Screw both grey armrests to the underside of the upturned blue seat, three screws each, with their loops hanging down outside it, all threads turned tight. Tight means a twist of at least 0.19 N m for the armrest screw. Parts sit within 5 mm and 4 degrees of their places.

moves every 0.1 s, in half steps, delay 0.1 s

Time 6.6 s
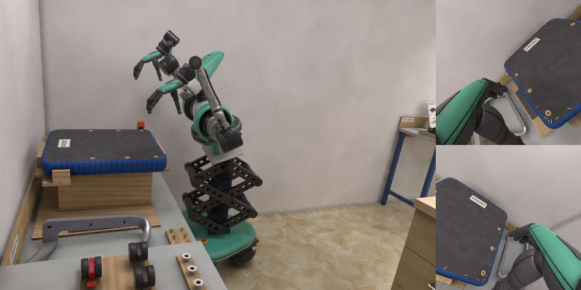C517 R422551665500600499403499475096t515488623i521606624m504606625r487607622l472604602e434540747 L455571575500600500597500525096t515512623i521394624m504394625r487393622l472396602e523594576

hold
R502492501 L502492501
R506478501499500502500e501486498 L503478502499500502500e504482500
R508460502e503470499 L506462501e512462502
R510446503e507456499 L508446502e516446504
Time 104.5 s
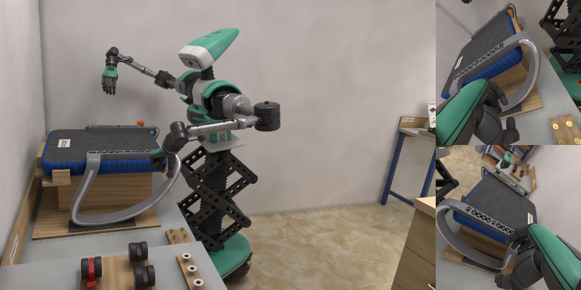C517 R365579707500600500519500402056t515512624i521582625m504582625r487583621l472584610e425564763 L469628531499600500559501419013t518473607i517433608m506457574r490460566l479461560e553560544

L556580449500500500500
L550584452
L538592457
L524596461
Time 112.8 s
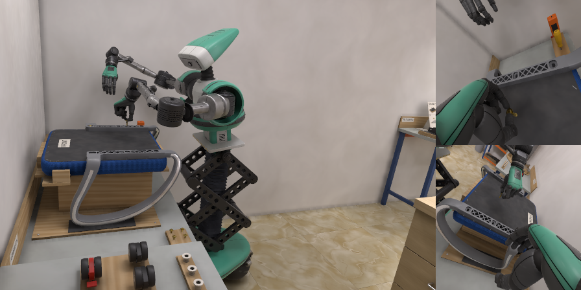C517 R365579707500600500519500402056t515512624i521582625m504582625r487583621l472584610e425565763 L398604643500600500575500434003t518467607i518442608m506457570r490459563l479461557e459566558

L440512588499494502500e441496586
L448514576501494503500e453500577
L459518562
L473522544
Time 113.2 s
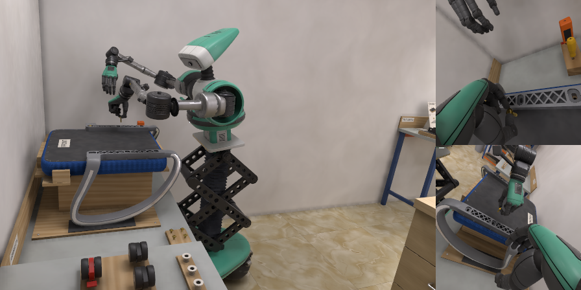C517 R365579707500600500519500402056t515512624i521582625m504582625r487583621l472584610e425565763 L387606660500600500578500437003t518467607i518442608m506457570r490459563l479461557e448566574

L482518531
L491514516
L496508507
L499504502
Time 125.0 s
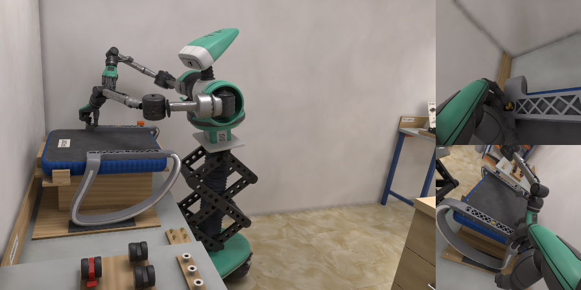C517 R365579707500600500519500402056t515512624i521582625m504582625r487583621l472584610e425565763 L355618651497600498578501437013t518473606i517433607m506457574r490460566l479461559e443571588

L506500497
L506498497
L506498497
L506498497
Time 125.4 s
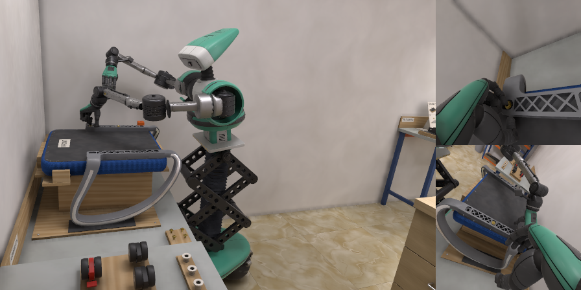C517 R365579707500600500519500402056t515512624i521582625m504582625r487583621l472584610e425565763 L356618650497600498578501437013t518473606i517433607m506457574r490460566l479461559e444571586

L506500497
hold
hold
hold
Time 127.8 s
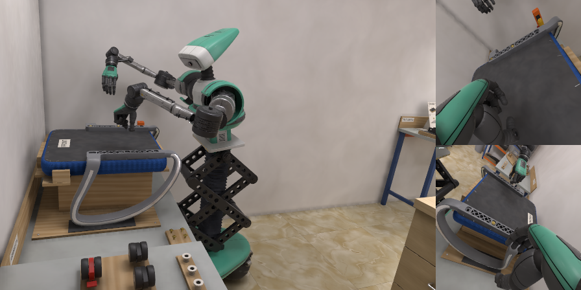C517 R365579707500600500519500402056t515512624i521582625m504582625r487583621l472584610e425565763 L418603591499600500565501424013t518473606i517433607m506457574r490460566l479461559e506568533

L582504415501506498500
L582506415501506498500
L582508415
L582508415499504497500
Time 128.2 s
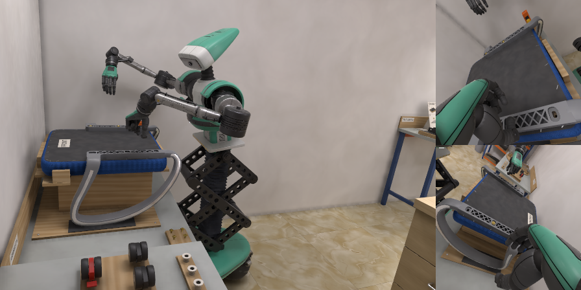C517 R365579707500600500519500402056t515512624i521582625m504582625r487583621l472584610e425565763 L433603576499600500562501422013t518473606i517433607m506457574r490460566l479461559e523565533

L580508414499504497500
L579508416501504498500
L578514418501504498500e574486532
L578520422501504498500
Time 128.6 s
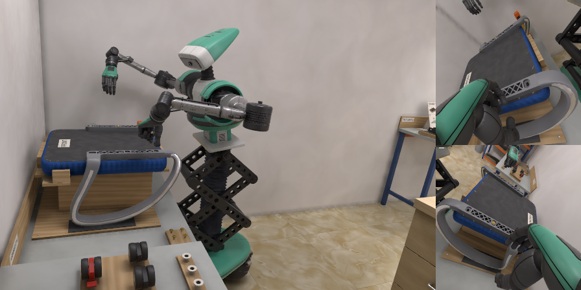C517 R365579707500600500519500402056t515512624i521582625m504582625r487583621l472584610e425565763 L450605559499600500560501420013t518473606i517433607m506457574r490460566l479461559e543560538

L575536432
L573554442
L570570452500502500500
L567580457
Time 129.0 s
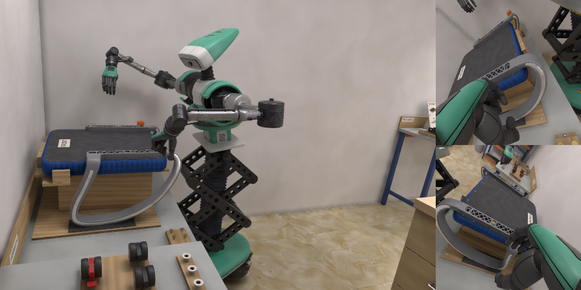C517 R365579707500600500519500402056t515512624i521582625m504582625r487583621l472584610e425565763 L467616545499600500559501419013t518473606i517433607m506457574r490460566l479461559e558557547

L565584461500500500500
L566586464
L562586463
L553590466e502510501
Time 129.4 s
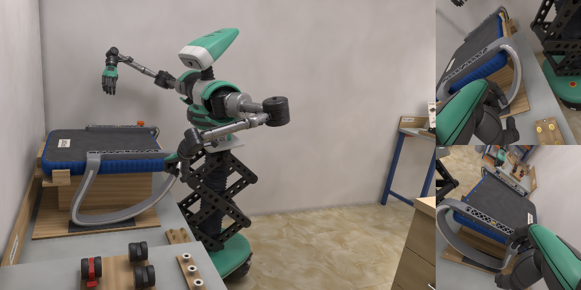C517 R365579707500600500519500402056t515512624i521582625m504582625r487583621l472584610e425565763 L480631538499600500559501419013t518473606i517433607m506457574r490460566l479461559e561556550

L541594468500500500500
L527600472
L516604475
L510604478
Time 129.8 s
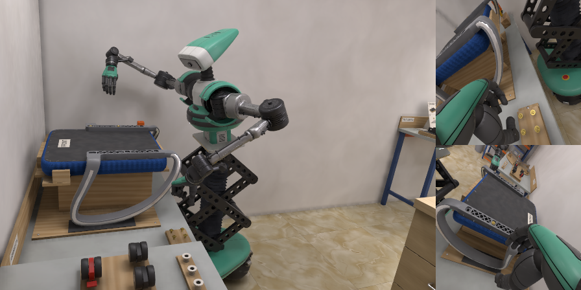C517 R365579707500600500519500402056t515512624i521582625m504582625r487583621l472584610e425565763 L488652532499600501559501419013t518473606i517433607m506457574r490460566l479461559e559559548

L504594484
L501578489
L501556494
L501534498
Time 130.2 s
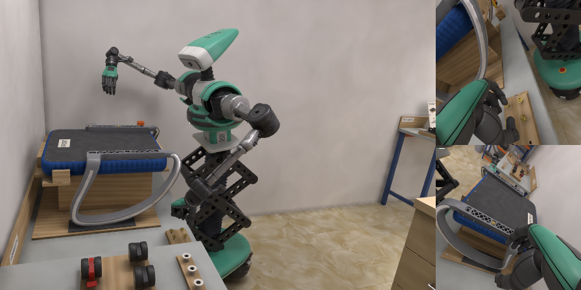C517 R365579707500600500519500402056t515512624i521582625m504582625r487583621l472584610e425565763 L489670528500600500559500419013t518473606i517433607m506457574r490460566l479461559e549564541

L502514501
L500504500
hold
hold
L500506500
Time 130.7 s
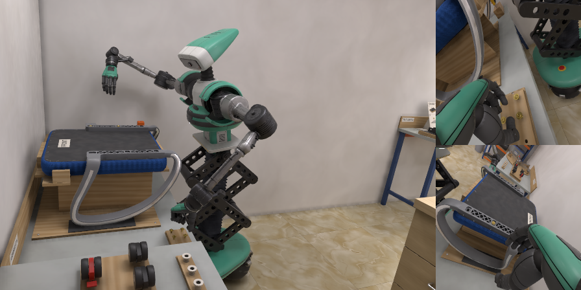C517 R365579707500600500519500402056t515512624i521582625m504582625r487583621l472584610e425565763 L489673528500600500559500419013t518473606i517433607m506457574r490460566l479461559e547565540

L502516501
L501530503
L501536503
L499534502500498500500
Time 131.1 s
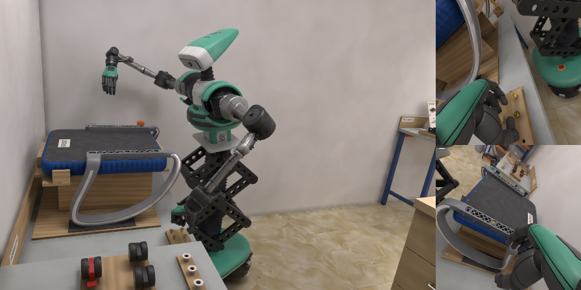C517 R365579707500600500519500402056t515512624i521582625m504582625r487583621l472584610e425565763 L489677528500600500559500419013t518473606i517433607m506457574r490460566l479461559e545566539

L500526500
L500516500
L500508500
L500504500
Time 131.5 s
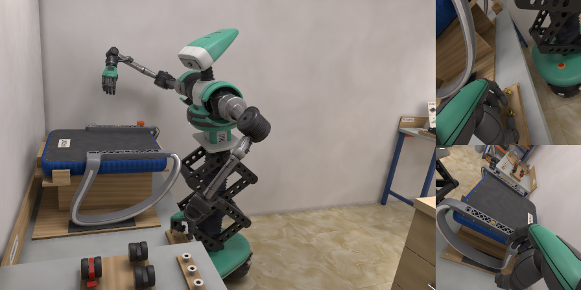C517 R365579707500600500519500402056t515512624i521582625m504582625r487583621l472584610e425565763 L489682528500600500560500420013t518473606i517433607m506457574r490460566l479461559e540569537

hold
hold
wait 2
L501498503t500497500i500502500
Lt500495500i500504500
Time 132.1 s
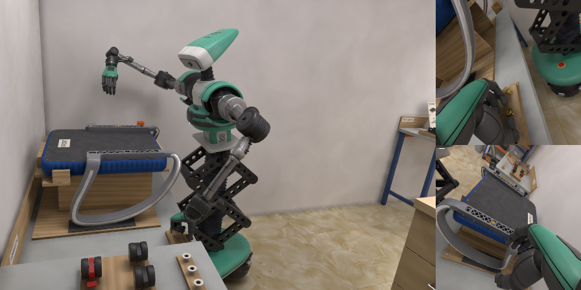C517 R365579707500600500519500402056t515512624i521582625m504582625r487583621l472584610e425565763 L489683529500600500560500420012t518472606i517433607m506457574r490460566l479461559e540569537

hold
Li501504500
Li501504500
Lt500499500i501504500
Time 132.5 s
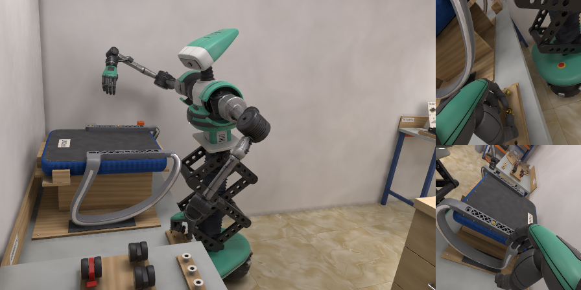C517 R365579707500600500519500402056t515512624i521582625m504582625r487583621l472584610e425565763 L490683529500600500560500420005t517468606i518438607m506457574r490460566l479461559e540569537

Lt500503500i500504500
L500500500t500504500i500504500
Li500504500
Li500504500
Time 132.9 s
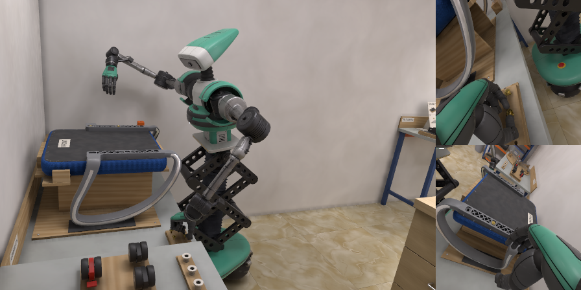C517 R365579707500600500519500402056t515512624i521582625m504582625r487583621l472584610e425565763 L489683529500600500560500420006t517471606i519443608m506457574r490460566l479461559e540569537

Li500504500
Lt500499500i500501500
Lm500500499r500500499l500500499
Lm500500498r500500498l500500498
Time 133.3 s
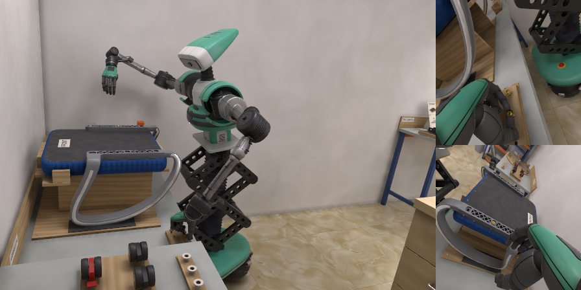C517 R365579707500600500519500402056t515512624i521582625m504582625r487583621l472584610e425565763 L489683529500600500560500420005t517471606i519445608m506457574r490460566l479461559e540569537

Lt500498499i500501499m500500497
L500494500r500500498
L501488498m500500498l501499499
L500486500
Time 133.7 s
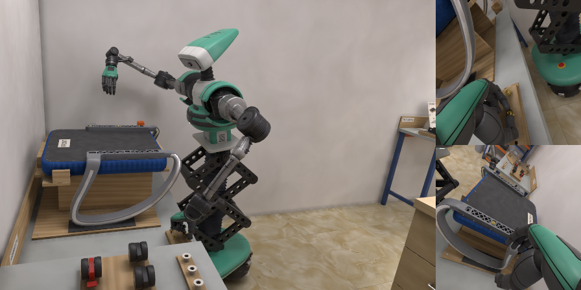C517 R365579707500600500519500402056t515512624i521582625m504582625r487583621l472584610e425565763 L490682529500600500560500420004t517470606i519444607m507457571r490460563l479461557e541568538

L500490500
hold
hold
hold
L500494500
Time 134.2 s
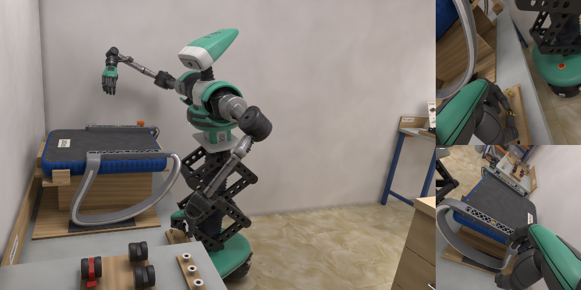C517 R365579707500600500519500402056t515512624i521582625m504582625r487583621l472584610e425565763 L489681529500600500560500420004t517470606i519444607m507457570r490459563l479460557e542568538

L501484503
L500462504500502500500
L499440506
L499416511500504500500
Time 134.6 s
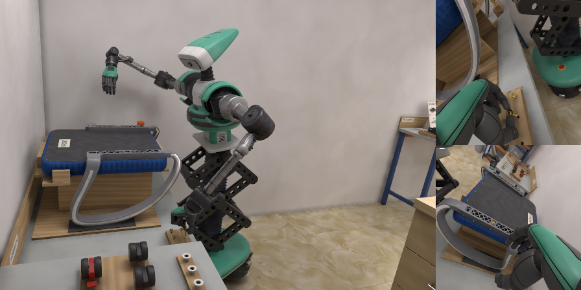C517 R365579707500600500519500402056t515512624i521582625m504582625r487583621l472584610e425565763 L489674529500600500559500419004t517470606i519444607m507457570r490459563l479460557e547565540

L498400515500504500500e558474532
L497390517500506500500e557476537
L495388518
L493392521501504498500
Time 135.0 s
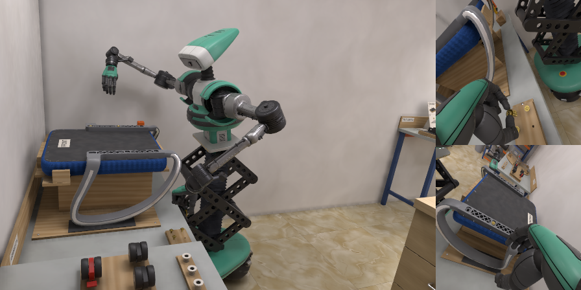C517 R365579707500600500519500402056t515512624i521582625m504582625r487583621l472584610e425565763 L488655532499600499556500417004t517470606i519444607m507457570r490459563l479460557e556561545

L487392527
L482396536
L476398544
L470402550503496499500
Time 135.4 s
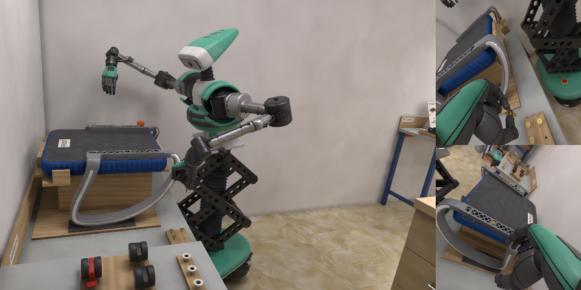C517 R365579707500600500519500402056t515512624i521582625m504582625r487583621l472584610e425565763 L484630539500600499556500417004t517470606i519444607m507457570r490459563l479460557e564555553

L466404552
L465408554500496500500
L463414555500496500500
L452430558e486508483
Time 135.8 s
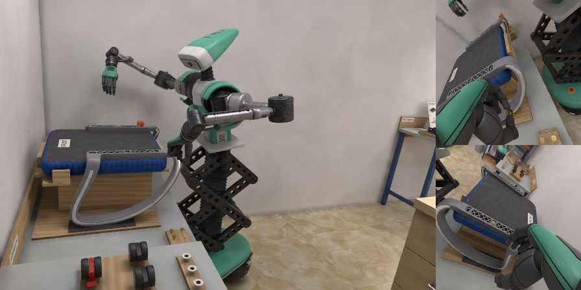C517 R365579707500600500519500402056t515512624i521582625m504582625r487583621l472584610e425565763 L478613549500600499558499418004t517470606i519444607m507457570r490459563l479460557e566554555

L438450562502496501500e470516467
L424472566500496500500e450512454
L417486571500496500500e435512448
L412492572
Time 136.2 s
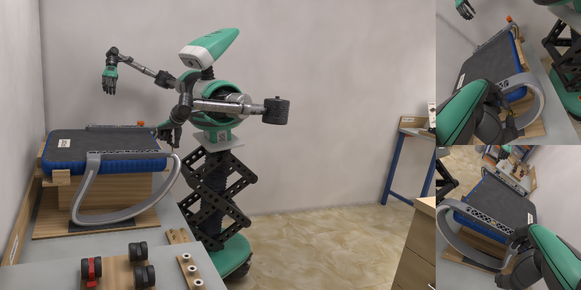C517 R365579707500600500519500402056t515512624i521582625m504582625r487583621l472584610e425564763 L462604564500600499560499420004t517470606i519444607m507457570r490459563l479460557e557556546

L410494571502496501500
L411494569
L411494569499496502500
L413494573499496502500
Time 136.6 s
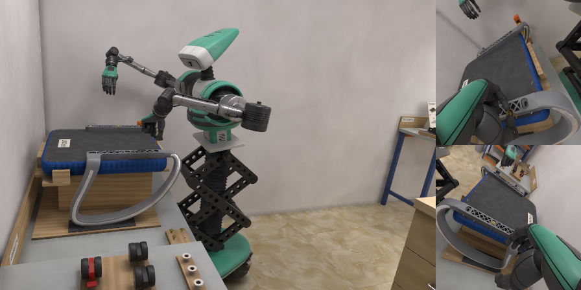C517 R365579707500600500519500402056t515512624i521582625m504582625r487583621l472584610e425565763 L443603578500600500562500421004t517470606i519444607m507457570r490459563l479460557e536562536

L418496578499494502500
L430498585501492503500
L441498593501492503500e393520500
L453498600499492502500e396514506
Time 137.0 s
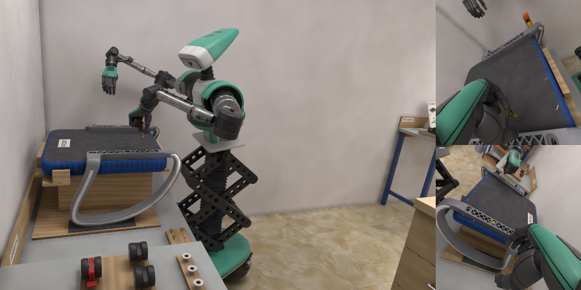C517 R365579707500600500519500402056t515512624i521582625m504582625r487583621l472584610e425565763 L428602595500600500565500424004t517470606i519444607m507457570r490459563l479460557e512569532

L459500603499490502500e393512516
L461502607499490502500e394510521
L466504607501490503500
L472504608501490503500
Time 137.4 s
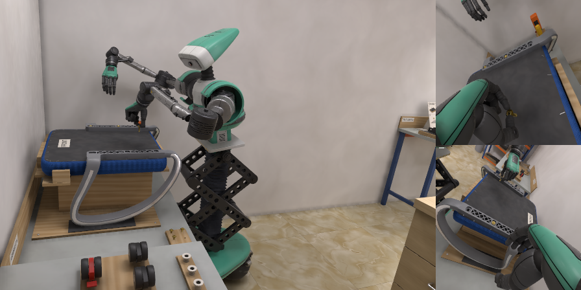C517 R365579707500600500519500402056t515512624i521582625m504582625r487583621l472584610e425565763 L420602617500600500570500428004t517470606i519444607m507457570r490459563l479460557e490571537

L479506612500490500500
L487508614500492500500
L488508615499492502500
L491508614501494503500e412494572
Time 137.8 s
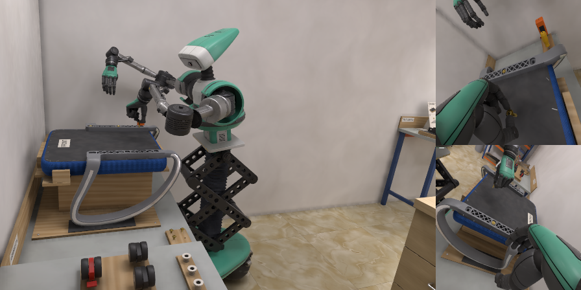C517 R365579707500600500519500402056t515512624i521582625m504582625r487583621l472584610e425565763 L416603640500600500574500433004t517470606i519444607m507457570r490459563l479460557e469572548

L491508614502494501500
L492510612502494501500
L491512607501492503500
L490514593
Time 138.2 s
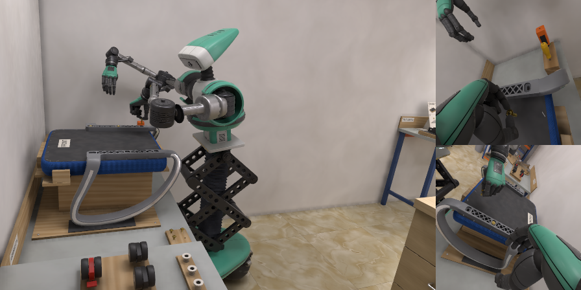C517 R365579707500600500519500402056t515512624i521582625m504582625r487583621l472584610e425565763 L414605663500600500577500436004t517470606i519444607m507457570r490459563l479460557e453571566

L489518577500496500500
L489520553
L490520534
L493514517
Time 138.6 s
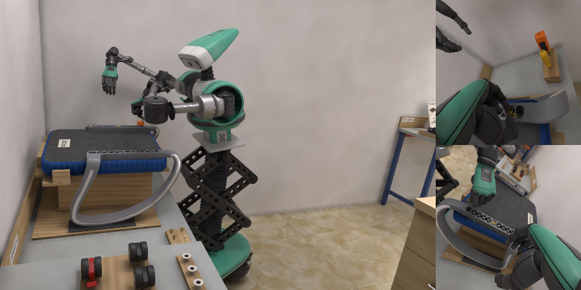C517 R365579707500600500519500402056t515512624i521582625m504582625r487583621l472584610e425565763 L412609676500600500578500437004t517470606i519444607m507457570r490459563l479460557e447572577

L496506507
L498502503
hold
hold
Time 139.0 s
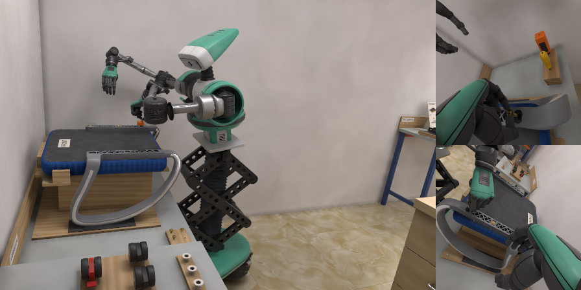C517 R365579707500600500519500402056t515512624i521582625m504582625r487583621l472584610e425565763 L411610677500600500578500437004t517470606i519444607m507457570r490459563l479460557e446573578

hold
L501502498
L500506500498500499500
L498512499495500497500
L497514501495500497500e496494507
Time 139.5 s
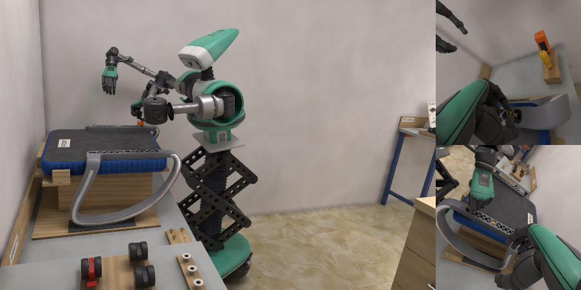C517 R365579707500600500519500402056t515512624i521582625m504582625r487583621l472584610e425565763 L411611677500600499578499437004t517470606i519444607m507457570r490459563l479460557e446573579

L498512499497500498500
L500508500
hold
L502502501
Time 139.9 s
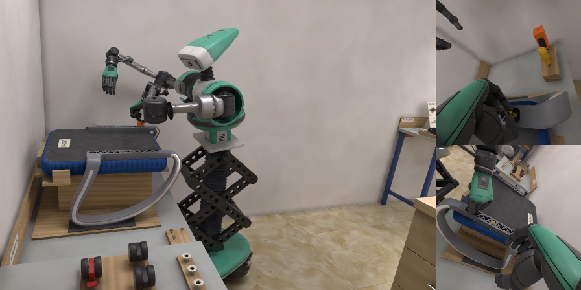C517 R365579707500600500519500402056t515512624i521582625m504582625r487583621l472584610e425565763 L411614677502600497578497437004t517470606i519444607m507457570r490459563l479460557e446572580

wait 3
L500500500498500499500
L500504500
L500506500
L500510500
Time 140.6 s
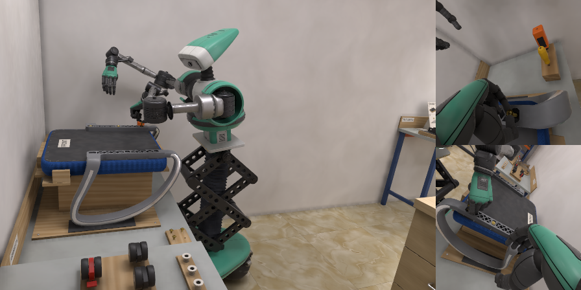C517 R365579707500600500519500402056t515512624i521582625m504582625r487583621l472584610e425565763 L411615677502600496578496437004t517470606i519444607m507457570r490459563l479460557e446573580

L500512500
L501514498
L501512498
L503510499
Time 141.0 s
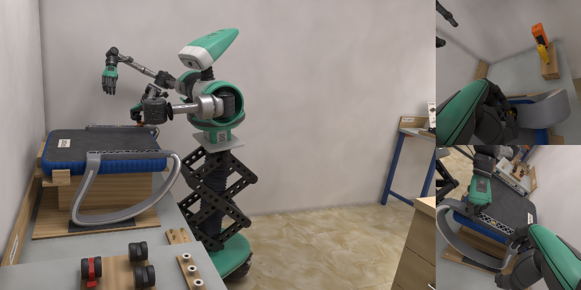C517 R365579707500600500519500402056t515512624i521582625m504582625r487583621l472584610e425565763 L411617677502600496578496437004t517470606i519444607m507457570r490459563l479460557e446574580

L503508499
hold
hold
hold
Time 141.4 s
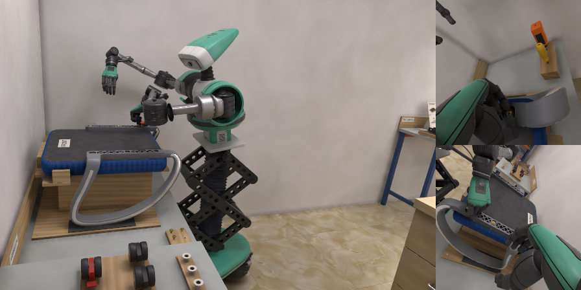C517 R365579707500600500519500402056t515512624i521582625m504582625r487583621l472584610e425565763 L411619677502600496578496437004t517470606i519444607m507457570r490459563l479460557e446575580

hold
L501498498
Li500501500
Lt500501500i500499500
Lt500502500i500498500
Lt500503501i500497500
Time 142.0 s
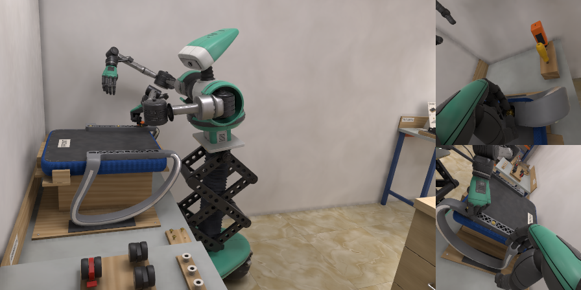C517 R365579707500600500519500402056t515512624i521582625m504582625r487583621l472584610e425565763 L411618676502600496578496437006t517471606i519443608m507457570r490459563l479460557e446575579

Lt499504500i499495500
Lt500504500i499491500m500500502r500500502l500501501
Lt500501500l500500502
Lt500499500m500500502l500500502
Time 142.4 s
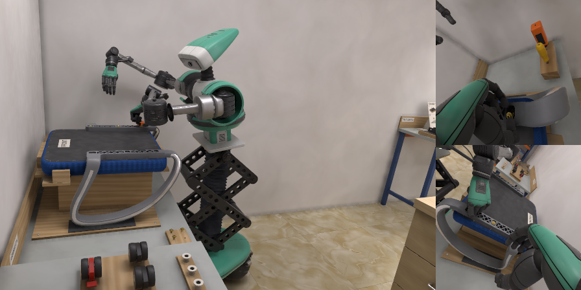C517 R365579707500600500519500402056t515512624i521582625m504582625r487583621l472584610e425565763 L411618676502600496578496437014t517475606i518435608m507457572r490460564l479461558e446575579

Lt500498500m500500502r500500502l500500502
hold
hold
L501494498
L505492496
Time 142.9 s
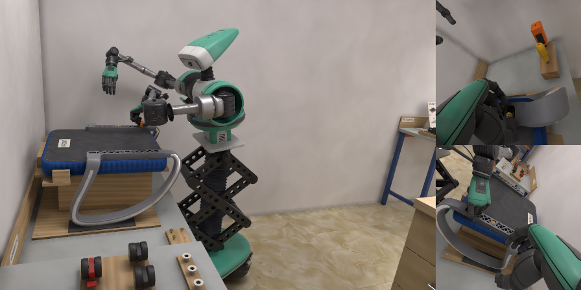C517 R365579707500600500519500402056t515512624i521582625m504582625r487583621l472584610e425565763 L411618676502600496578496437013t517473606i518433608m507457574r490460566l479461560e446574579

L511492488
L516494479
L521496475
L522498473
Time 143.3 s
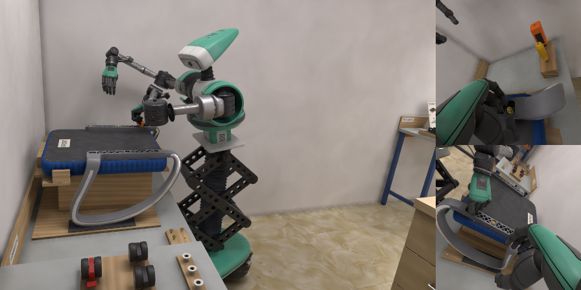C517 R365579707500600500519500402056t515512624i521582625m504582625r487583621l472584610e425565763 L413617674502600496578496437013t517473606i518433608m507457574r490460566l479461560e447574577

L519502478
L513506484
hold
L500504500
